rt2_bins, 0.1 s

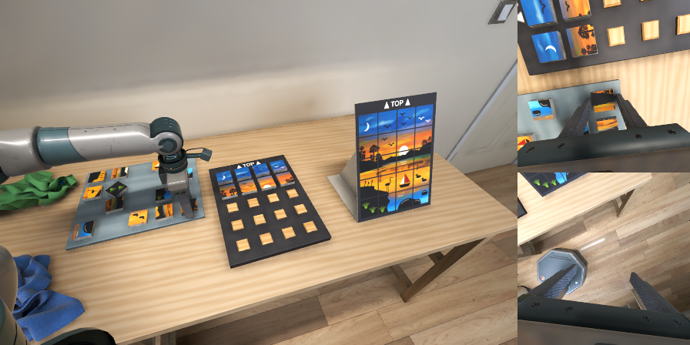R 385 -461 274, 0 0 -100, 0 -100 0, 128. L 508 367 26, 0 1 -100, -84 -55 0, 61. Base. Head 17 44. Camera 132 24 612, 69 21 -70, 29 -96 0

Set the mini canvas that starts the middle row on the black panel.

0 128 128 128 128 128 128 0 128 128 128 128 128 128 164 128 128 128 128 128
